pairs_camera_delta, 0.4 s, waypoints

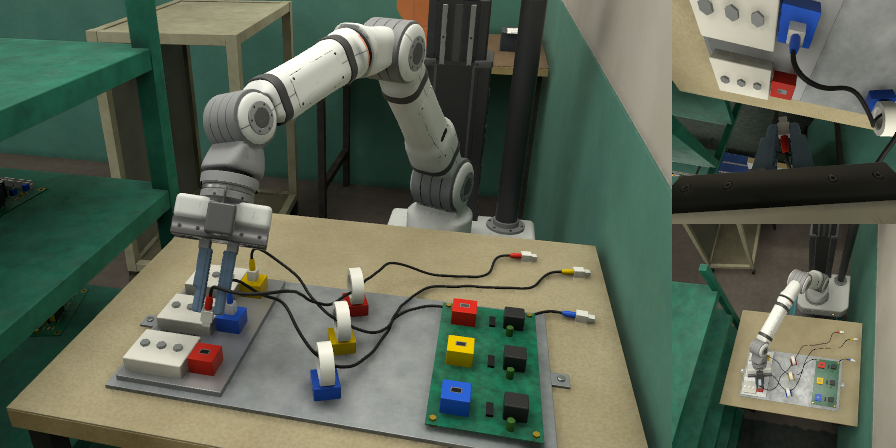R -147 92 739, -14 98 -16, 98 15 8, 13. Base. Camera 519, 0 -89 -45

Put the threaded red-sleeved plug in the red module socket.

position x=-20 y=+23 z=+20 rotation rx=-2.8 ry=+15.0 rz=-2.7 grip=-13 | base forward=+0 left=+0 turn_left=+0.0
